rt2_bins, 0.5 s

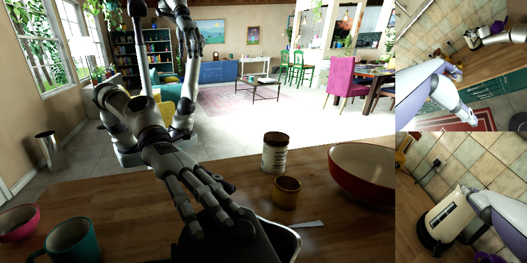R 842 -220 147, 50 -13 -86, 86 4 50, 39, tips 61 114 82, 34 162 101, 5 177 100, -22 161 106. L 309 85 385, 0 0 -100, -99 13 0, 106, tips 17 12 136, 28 -115 137, 5 -116 138, -18 -116 134. Camera 1046 -317 415, -79 46 -41, 52 85 -5

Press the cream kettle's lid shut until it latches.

0 128 129 131 128 127 128 201 128 128 128 128 127 129 128 123 133 128 128 128 128 128 128 128 128 128 0 128 128 128 128 128 128 128 128 128 128 128 128
